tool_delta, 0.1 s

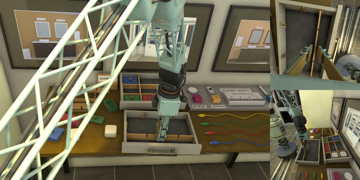R 180 823 806, 0 100 0, 3 0 -100, 26. Camera 1633, 4 58 81, 100 -7 0

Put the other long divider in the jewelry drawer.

R500500498
